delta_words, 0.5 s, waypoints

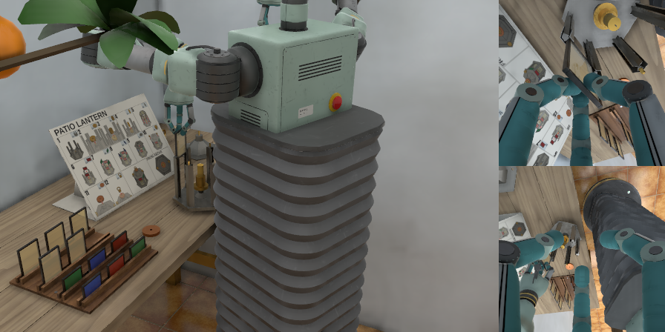R 73 346 1683, 0 100 0, 40 0 -92, 44, tips 0 -30 147, 26 15 147, -26 15 146. L -209 623 1565, -1 100 -6, 89 -2 -45, 1, tips 0 11 146, 4 -6 143, -6 -5 147. Base. Camera 854, 1 43 90, 100 -1 0

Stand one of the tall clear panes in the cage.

R right 0 open 1t500500499i500500500m500500500 L down 78 tipaway 3 tipright 2 open 12t499478485i483514486m519514486 B500500500
